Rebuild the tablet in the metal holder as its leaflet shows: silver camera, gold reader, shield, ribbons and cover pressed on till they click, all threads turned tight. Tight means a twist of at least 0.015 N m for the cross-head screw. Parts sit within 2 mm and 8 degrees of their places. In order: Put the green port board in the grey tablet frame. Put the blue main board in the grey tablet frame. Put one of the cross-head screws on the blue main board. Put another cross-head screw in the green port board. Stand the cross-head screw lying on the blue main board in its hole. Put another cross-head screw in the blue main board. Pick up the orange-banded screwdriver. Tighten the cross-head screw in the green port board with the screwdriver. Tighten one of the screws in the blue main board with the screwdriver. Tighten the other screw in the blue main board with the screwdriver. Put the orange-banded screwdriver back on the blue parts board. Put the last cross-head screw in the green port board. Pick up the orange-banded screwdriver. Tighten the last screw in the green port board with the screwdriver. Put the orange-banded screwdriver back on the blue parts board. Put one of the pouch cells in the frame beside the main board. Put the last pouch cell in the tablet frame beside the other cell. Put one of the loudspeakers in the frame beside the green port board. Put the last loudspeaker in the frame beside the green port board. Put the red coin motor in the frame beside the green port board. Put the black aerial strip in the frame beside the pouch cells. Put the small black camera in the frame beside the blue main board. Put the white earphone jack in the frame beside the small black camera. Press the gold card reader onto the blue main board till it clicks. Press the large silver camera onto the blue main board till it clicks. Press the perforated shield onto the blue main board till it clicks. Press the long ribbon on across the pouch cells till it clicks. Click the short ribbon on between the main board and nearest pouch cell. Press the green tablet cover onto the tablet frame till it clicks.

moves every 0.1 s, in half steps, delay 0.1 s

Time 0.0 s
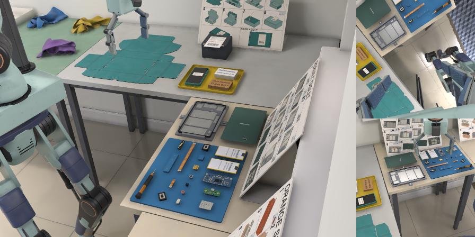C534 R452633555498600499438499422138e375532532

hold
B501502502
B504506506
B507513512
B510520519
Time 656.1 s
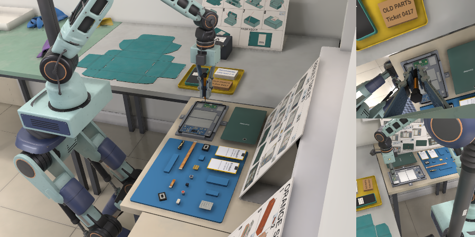C534 R513696576498600491597500475012e451575551

R495500502500392500500
R496500500500394500500
R496500498502392501500
R496500498502392501500
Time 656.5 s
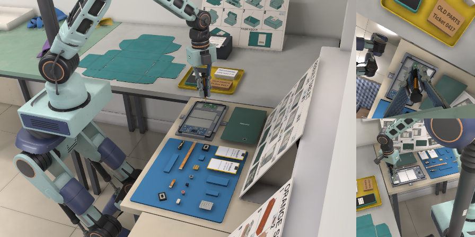C534 R512696576505600492584500554012e449574545

R496498498500400500500
R498500499500438500500
R500500500500478500500
R500500500
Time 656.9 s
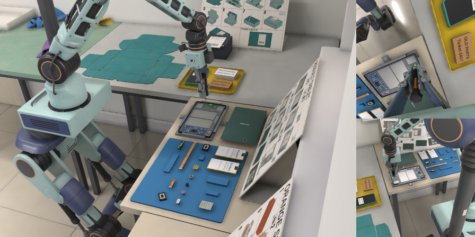C534 R512696576508600495549500587012e448574540

hold
hold
hold
R501506498504500506500
R502510496506500512500
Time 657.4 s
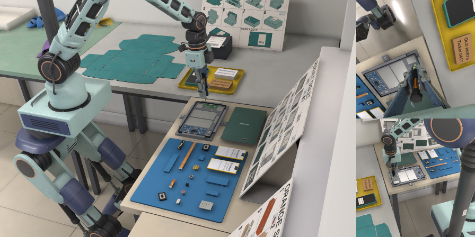C534 R512696576507600496549500587012e449575539

R503510495505500509500
R501508498503508504500
R499508502500546500500
R501510503500586500500
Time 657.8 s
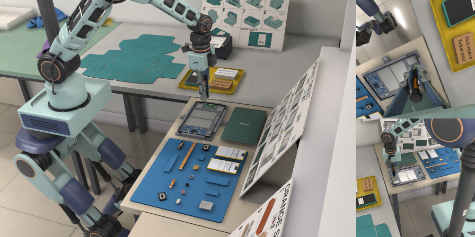C534 R512697575502600498561500579012e451576538

R501510503500606500500
R502510501500610500500
R502510501500610500500
R504510502498610499500
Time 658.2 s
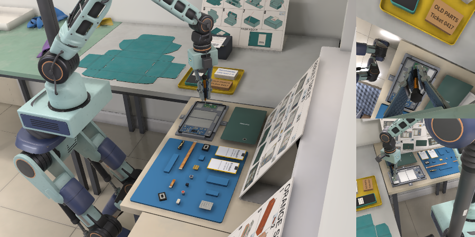C534 R513697575500600497599500511012e450575546

R503512499498610499500
R503512499500608500500
R504512497500610500500
R504514497498610499500
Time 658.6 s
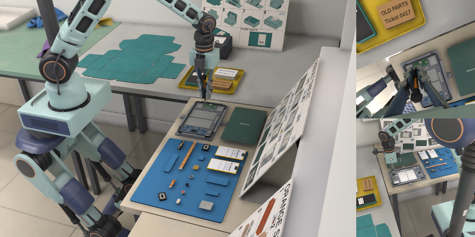C534 R513697575498600498576501435012e450574552

R502514496498610499500
R502516496498610499500
R502516496498608499500
R500518496498608499500
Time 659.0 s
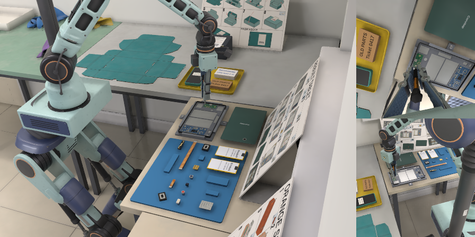C534 R514697575497600501504501400012e449574558

R499520493497610501500
R496522494497610501500
R496522494497610501500
R495522493497610501500
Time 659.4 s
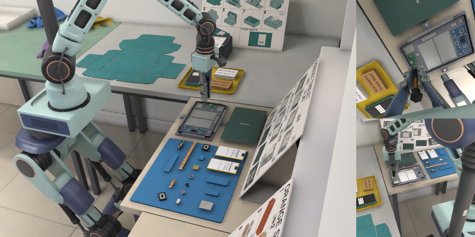C534 R513697575499600504430502429012e447573563

R494522495497612501500
R494522495495610502500
R495522496496610503500
R495522496496610503500
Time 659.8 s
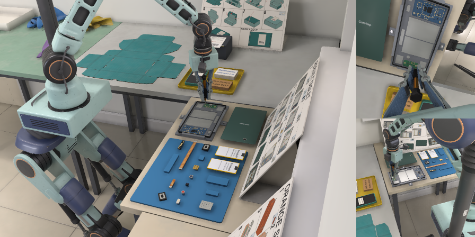C534 R513697574502600505400501504012e444572569

R495522497497610501500
R495522497497610501500
R496522498496610503500
R496522498496604503500
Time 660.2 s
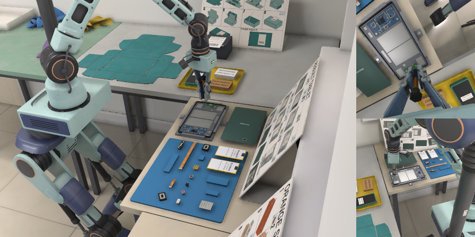C534 R512697574504600504435500576012e441573576

R498520499496564503500
R499522497497522501500
hold
R497522496497502501500
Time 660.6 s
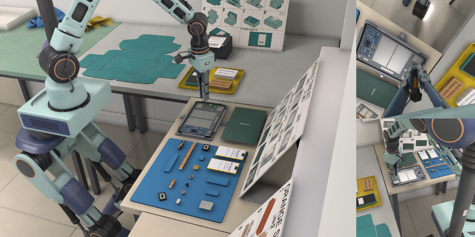C534 R512697575505600502458500591012e441573580

hold
hold
R499506497
R500492500498500504500
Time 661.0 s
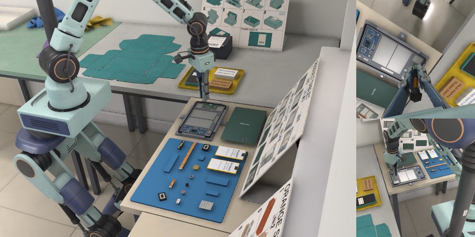C534 R512697575504600502459500591012e440573580

R500490500
hold
hold
R500500500
R500500500500492500500
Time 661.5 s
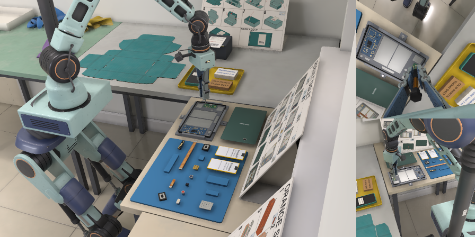C534 R512696575503600501459500591012e440573580

R502498496497454501500
R503496493496412503500
R503498486498392504500
R501498480499390502500
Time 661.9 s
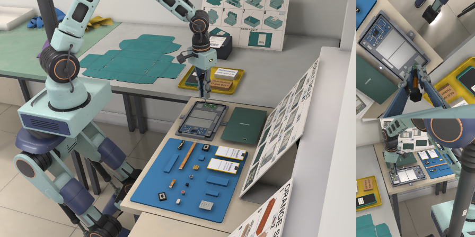C534 R513695574502600500423501564012e442572575

R501496476500390500500
R499496470500390500500
R501498467500390500500
R501498465502390501500
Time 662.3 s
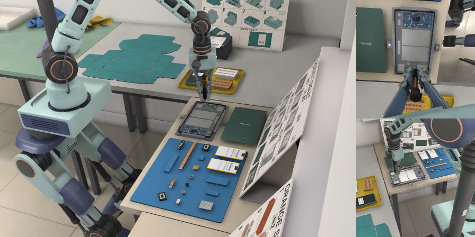C534 R512695568502600500401502485012e443570565

R500498462502390501500
R500500460500388500500
R498500459500388500500
R498500459500390500500
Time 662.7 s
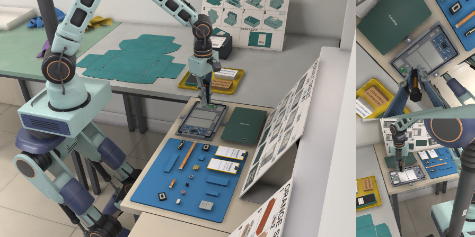C534 R512694559501600501446501416012e443570555

R498500459500390500500
R498500459500390500500
R499500462500390500500
R497500465500390500500
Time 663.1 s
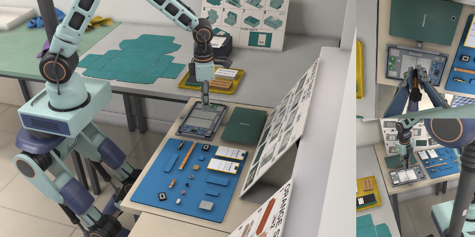C534 R512694550500600501526501404012e443570545

R497502465498388499500
R497502465498388499500
R495502469500390500500
R496502471500388500500
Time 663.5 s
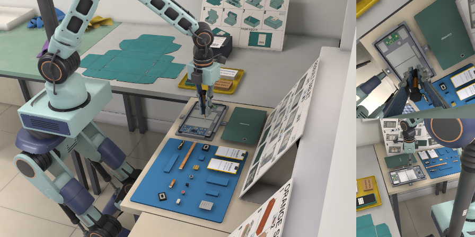C534 R511694542500600500590500456012e442570536

R496502476500388500500
R496502480500390500500
R496504485500390500500
R498502490500398500500
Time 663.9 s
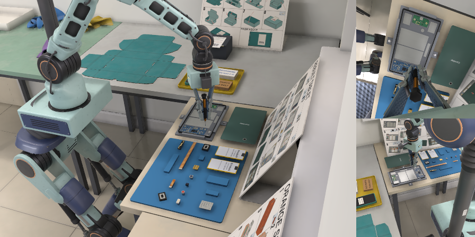C534 R510695537500600499593500538012e441572527

R498500495500436500500
R498500499500478500500
R499502502
hold
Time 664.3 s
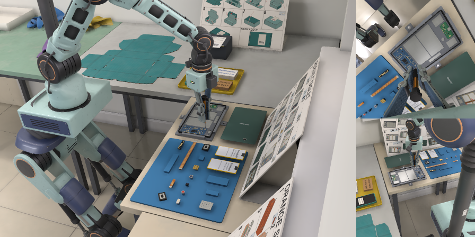C534 R510695536500600499571500571012e441573524

R500502500500500500500
R498504499
R499508497
R499510497
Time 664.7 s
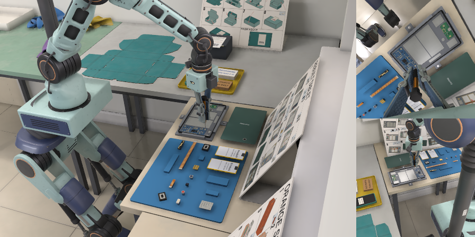C534 R510696536500600499571500571012e441573524

R500510500500508500500
R502508501498546499500
R502508501498588499500
R502510501500608500500
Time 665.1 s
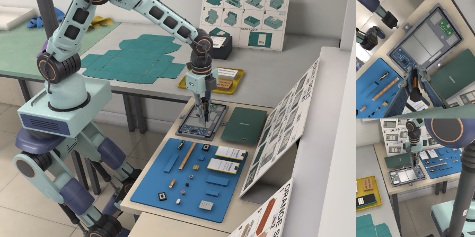C534 R510697536501600499586500552012e442572527

R503510499500610500500
R503510499499610502500
R503510499497610501500
R503510499497612501500
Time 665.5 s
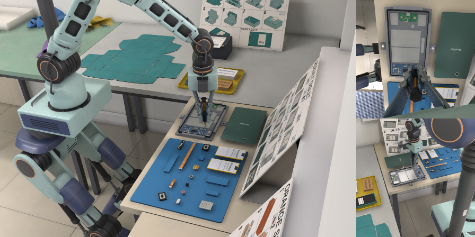C534 R510697536499600499596500472012e443572534

R502510496498610499500
R502510496500610500500
R502510496499610502500
R500510496499612502500
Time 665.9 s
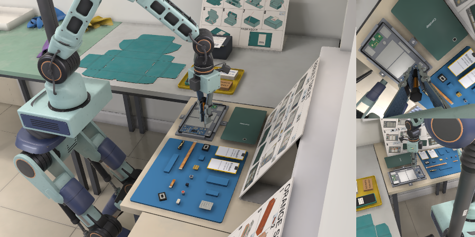C534 R511697536499600500544501410012e445571540

R499510497497612501500
R497510496497610501500
R497510496499610502500
R495510496500610500500
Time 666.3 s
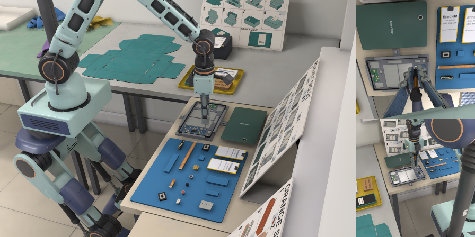C534 R511697535499600501464501407012e445571546

R495512497499612502500
R495512497498610504500
R495512497498612504500
R494512499497610501500
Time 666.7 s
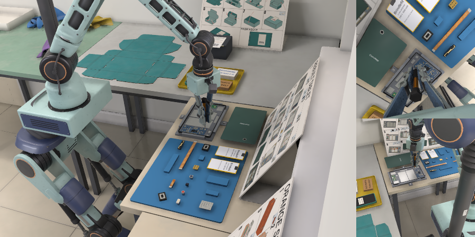C534 R510697535500600503407501464012e445571551

R494512499497612501500
R496512500497610501500
R496512500499610502500
R496512500499612502500
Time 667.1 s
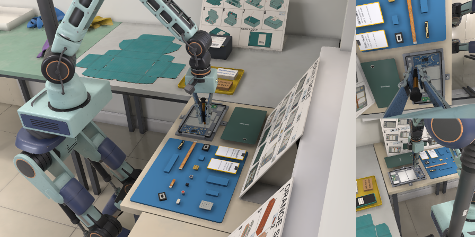C534 R510697535503600502411502545012e445571558

R497512501499612502500
R497512501497610501500
R499510502497602501500
R500510500497566501500
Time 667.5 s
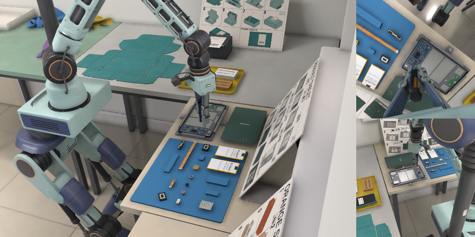C534 R509697536504600500472501596012e445573567

hold
hold
hold
R501500498498502504500
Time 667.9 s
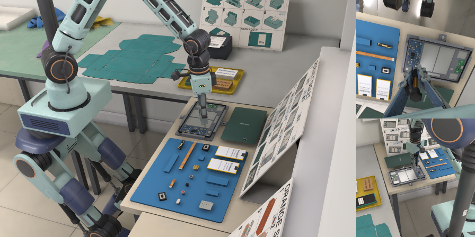C534 R509697536504600499491501600012e446573568

R501492498500494504500
R502490501501454503500
R501494498499412502500
R504498497500394500500
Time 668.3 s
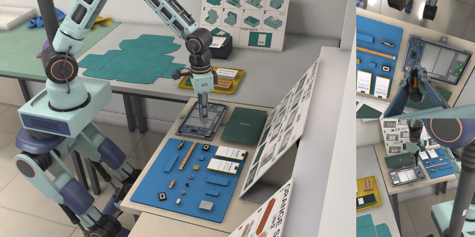C534 R509695536501600499468501595012e445572566

R503500499500392500500
R501500498500392500500
R501500498500392500500
R503500499502390501500
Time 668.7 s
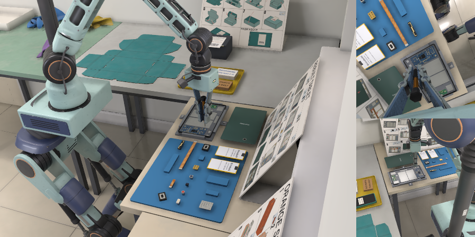C534 R510696535502600499409502541012e444570558

R503498499502390501500
R503500499500392500500
R502500501500392500500
R502500501500392500500
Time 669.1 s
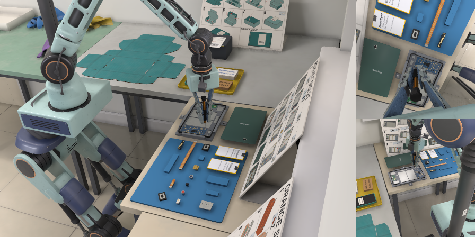C534 R510695535501600500409501459012e444570551

R502500501500392500500
R501500503500390500500
R501500503500392500500
R503500504500392500500
